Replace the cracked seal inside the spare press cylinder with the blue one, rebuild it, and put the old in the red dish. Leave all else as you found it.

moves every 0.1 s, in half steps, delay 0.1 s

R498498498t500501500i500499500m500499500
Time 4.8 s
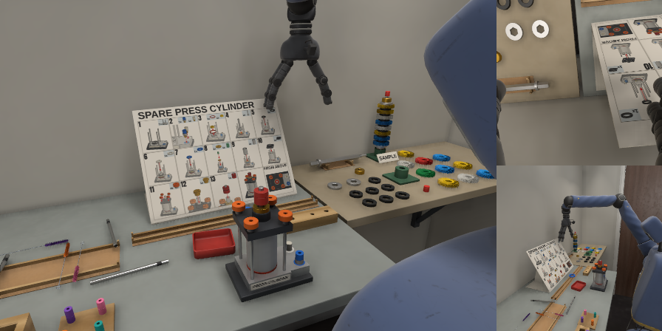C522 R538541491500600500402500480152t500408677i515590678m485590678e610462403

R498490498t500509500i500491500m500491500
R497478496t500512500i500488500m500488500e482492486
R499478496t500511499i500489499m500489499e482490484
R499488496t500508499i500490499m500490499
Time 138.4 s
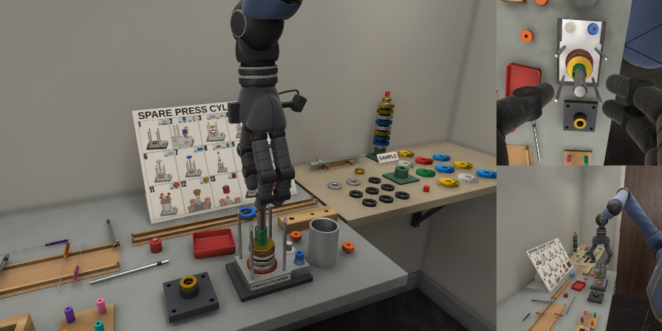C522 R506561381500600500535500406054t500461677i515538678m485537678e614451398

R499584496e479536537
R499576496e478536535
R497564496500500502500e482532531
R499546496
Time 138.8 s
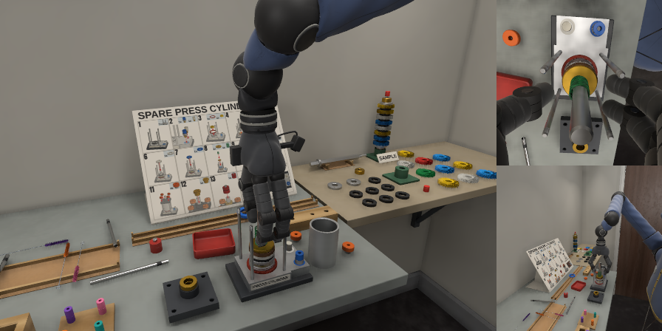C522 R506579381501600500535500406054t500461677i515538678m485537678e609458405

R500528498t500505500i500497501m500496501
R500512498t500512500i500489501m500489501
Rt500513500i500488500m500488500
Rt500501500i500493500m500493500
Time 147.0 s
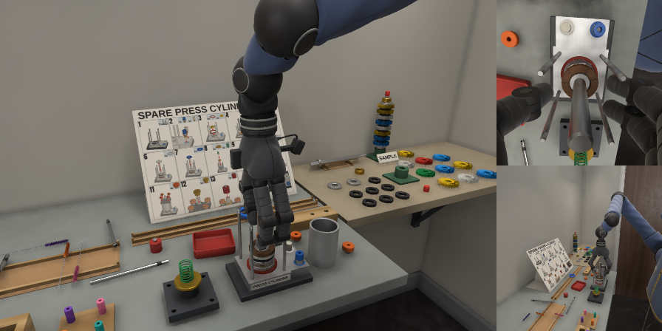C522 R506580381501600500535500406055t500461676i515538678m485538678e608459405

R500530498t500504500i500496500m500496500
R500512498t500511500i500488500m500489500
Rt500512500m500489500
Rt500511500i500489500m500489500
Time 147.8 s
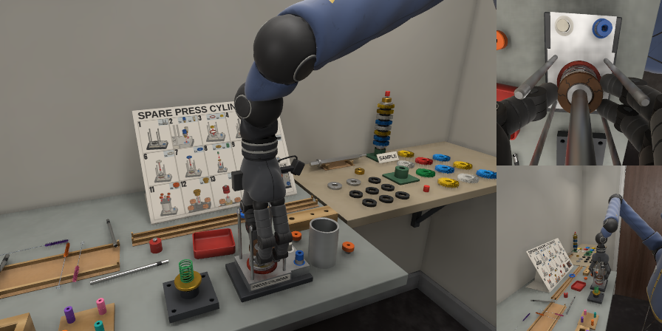C522 R506588381500600501535500406042t500467677i515531678m485531678e605462409

Rt500513497i500490498m500491498
hold
hold
R499486496
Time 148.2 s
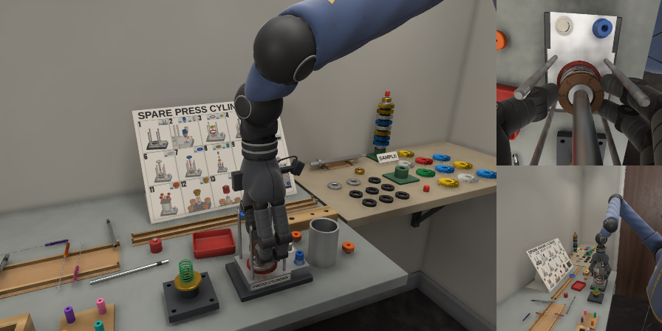C522 R506588381500600501535500406040t500468676i515531678m485530678e605462409

R499470496
R500450498
R498432498
R498416498e526464466
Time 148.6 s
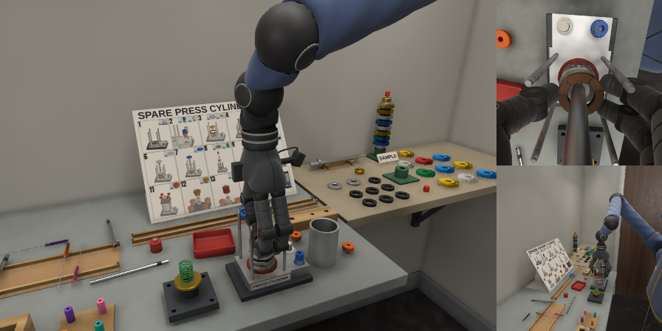C522 R506582381500600501535501406040t500468676i515531678m485530678e608460407

R498406498e527458458
R497408496e525462460
R498418498e520470465
R498438498e512478472
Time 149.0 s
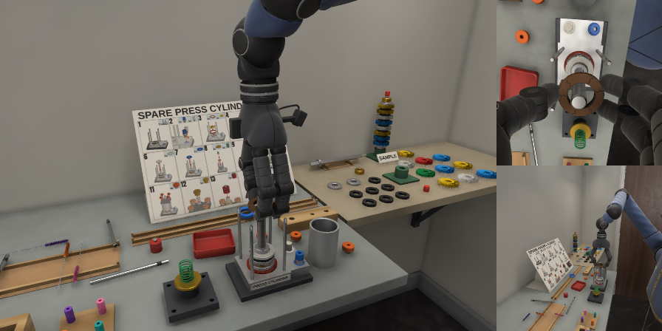C522 R506563381500600501535501406040t500468676i515531678m485530678e614452398

R498460498e508486481
R498480498e503494492
Re500498500
hold
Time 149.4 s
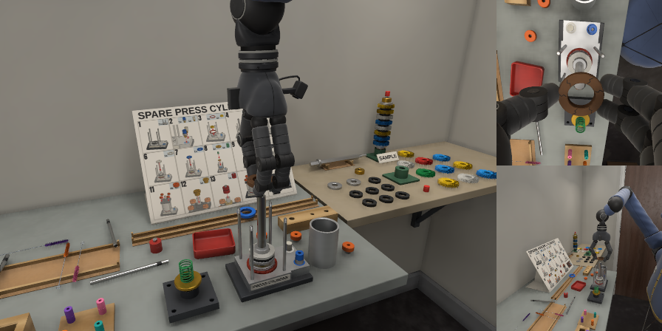C522 R506554381500600501535500406040t500468676i515531678m485530678e616448393

hold
R496486501
R491478507500504500500
R483484512500524500500
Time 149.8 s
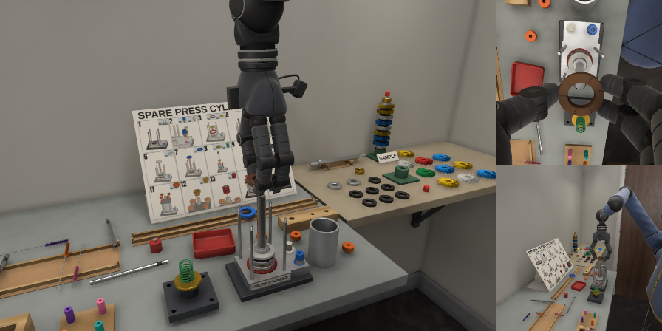C522 R505553381500600501535500406040t500468676i515531678m485530678e615447393

R478500519500544500500
R470512532500562500500e469520522
R461516541502574500500e461524525
R455518544502578500500e455530528
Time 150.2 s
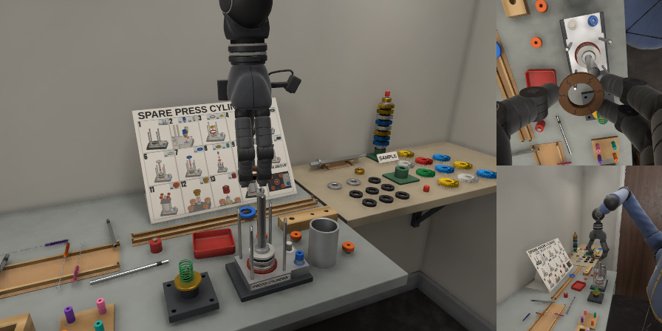C522 R501552386500600500505500400040t500468676i515531678m485530678e611450395

R456518546502578500500e457520514
R458518546502578500500e460510501
R457516544502580502500e459518511
R457518544502580502500e461530523
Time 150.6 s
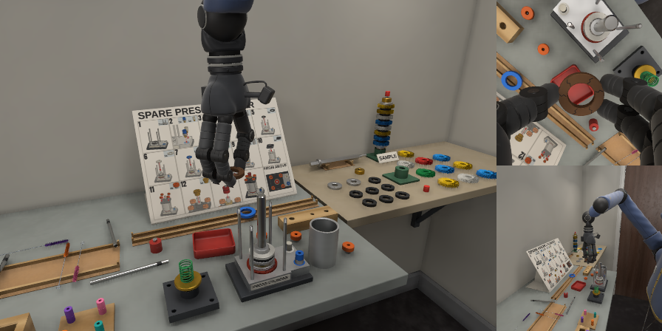C522 R491556397501600500448500415040t500468676i515531678m485530678e602454398

R463520543502578500500e463518509
R470518532502578500500e471514506
R475518522502574502500e476524519
R477538523502546502500
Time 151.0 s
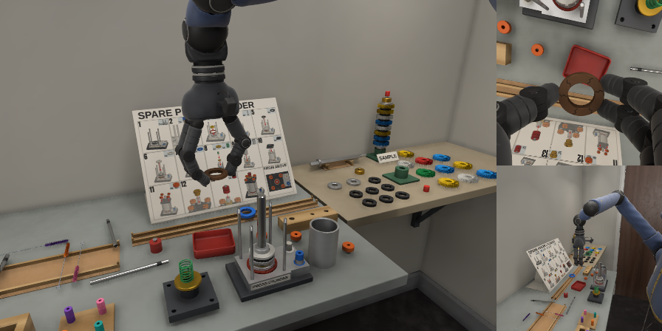C522 R483561406501600499409501459040t500468676i515531678m485530678e593458400

R479556523
R484554514
R492536503
R499514496
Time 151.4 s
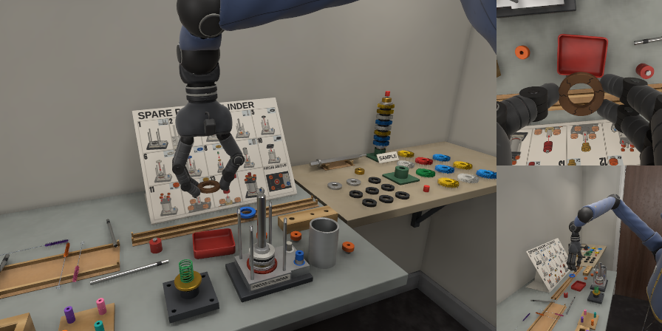C522 R479571411501600499402501479040t500468676i515531678m485530678e588465406

R499502496
hold
hold
R499508494
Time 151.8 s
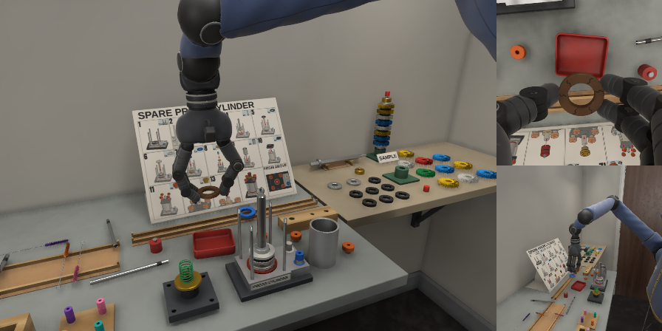C522 R479573411500600500402500479040t500468676i515531678m485530678e588466408

R500520488
R501538480e496518515
R503552475e492524519
R503562477500502500500e489534526
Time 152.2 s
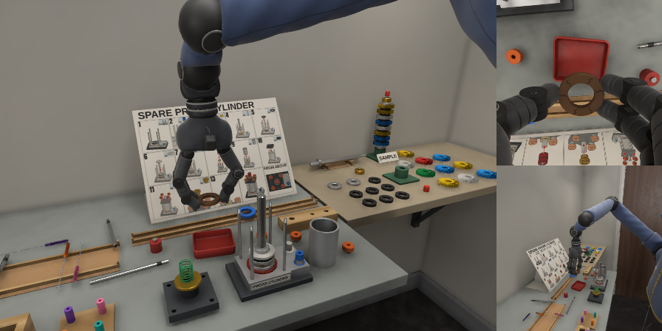C522 R479578409500600500402500478040t500468676i515531678m485530678e588468409

R502568482e488538528
R499558490
R499542494
R499528496
